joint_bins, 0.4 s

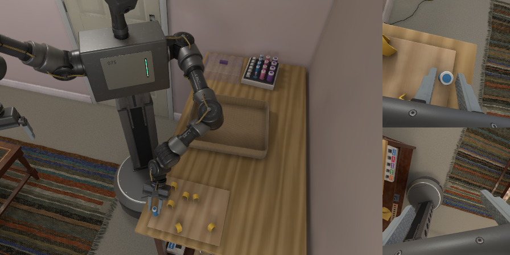R joints -17 139 29 107 -75 44 134, 432 -427 471, 0 0 -100, 0 -100 0, 110. L joints 77 7 -106 79 -45 -27 -58, 607 -22 58, 42 -27 -87, -54 -84 0, 33. Torso joints 856. Base. Camera 1153 -28 1194, -63 19 -75, 29 96 1

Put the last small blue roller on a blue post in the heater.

128 128 128 128 128 128 128 255 128 128 128 128 129 127 128 32 128 128 128 128
